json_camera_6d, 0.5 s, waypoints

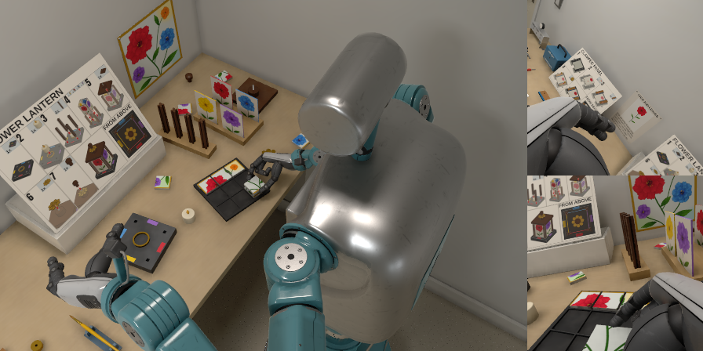R -23 21 1524, -61 77 19, -64 -61 47, 28, tips 15 17 124, 15 75 126, 7 45 63. L -280 114 801, -23 -53 82, 87 -49 -7, 96, tips 15 12 123, 21 -106 124, 4 -106 125. Base. Camera 1279, -2 -60 -80
{"right": {"position": [-0.023, 0.021, 1.524], "rotation": [-0.478, -0.165, -0.863, -0.637, -0.611, 0.470], "gripper": 0.028, "thumb": [0.015, 0.017, 0.124], "index": [0.015, 0.075, 0.126], "middle": [0.007, 0.045, 0.063]}, "left": {"position": [-0.280, 0.114, 0.801], "rotation": [-0.437, -0.695, -0.571, 0.871, -0.486, -0.075], "gripper": 0.096, "thumb": [0.015, 0.012, 0.123], "index": [0.021, -0.106, 0.124], "middle": [0.004, -0.106, 0.125]}, "base": [0.000, 0.000, 0.000]}

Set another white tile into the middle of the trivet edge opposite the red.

{"right": {"position": [-0.059, 0.048, 1.522], "rotation": [-0.482, -0.171, -0.859, -0.627, -0.617, 0.475], "gripper": 0.013, "thumb": [0.016, 0.025, 0.124], "index": [0.015, 0.067, 0.125], "middle": [0.007, 0.045, 0.063]}, "left": {"position": [-0.280, 0.115, 0.801], "rotation": [-0.437, -0.695, -0.571, 0.871, -0.486, -0.075], "gripper": 0.096, "thumb": [0.015, 0.012, 0.123], "index": [0.021, -0.106, 0.124], "middle": [0.004, -0.106, 0.125]}, "base": [0.000, 0.000, 0.000]}
